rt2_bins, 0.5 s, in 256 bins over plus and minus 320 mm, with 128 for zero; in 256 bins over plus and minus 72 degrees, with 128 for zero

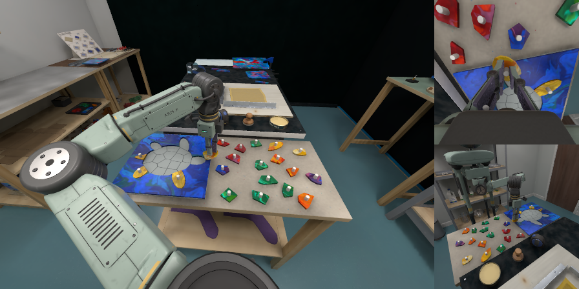R 672 71 76, 1 -1 -100, -98 21 -1, 10. Base. Camera 239 7 495, 74 6 -67, 9 -100 0

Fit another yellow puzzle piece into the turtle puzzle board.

0 126 147 127 128 128 94 239 128 128 128
